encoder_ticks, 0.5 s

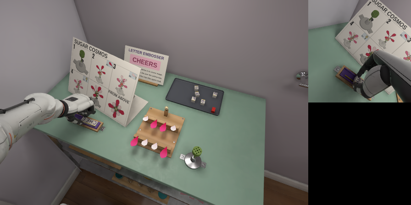R joints -41 6 123 -59 34 70, 513 305 918, 1 0 -100, 100 4 1, 10, tips 22 44 176, 22 87 178, 10 64 92, -14 60 81, -31 59 74. Torso joints 470. Base. Camera 194 -188 1634, 58 23 -78, 37 -93 0
1581,2120,3445,1377,2438,2843,10,22,44,176,22,87,178,10,64,92,-14,60,81,-31,59,74,470,0,0,2048

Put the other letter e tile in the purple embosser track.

1584,2118,3448,1377,2435,2843,15,22,41,176,22,90,178,9,63,92,-15,60,82,-30,59,74,470,0,0,2048
